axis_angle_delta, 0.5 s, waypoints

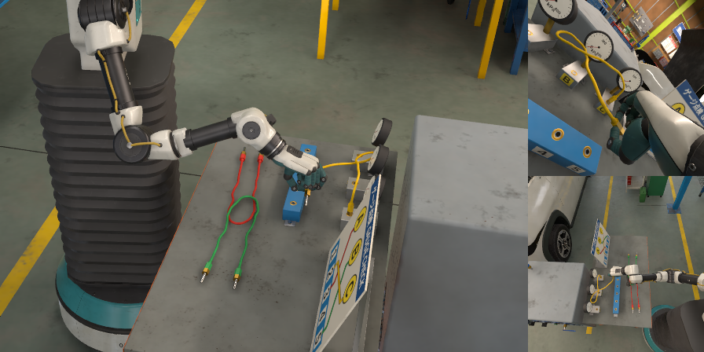R 546 -452 85, 22 -20 -96, 95 -17 25, 2, tips 18 34 106, 20 58 107, 6 45 63, -10 43 56, -22 42 51. Base. Camera 412 -1885 1214, 1 80 -60, 100 1 3

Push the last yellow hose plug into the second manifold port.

position: -2.7 8.7 2.0; rotation: 0.95 -0.26 0.14 22.1; gripper: 0.0; thumb: 0.2 1.9 -1.1; index: 0.3 -1.8 -1.1; middle: 0.0 -0.1 0.0; ring: 0.0 0.0 0.0; little: 0.0 0.0 0.0
base: 0.0 0.0 0.0
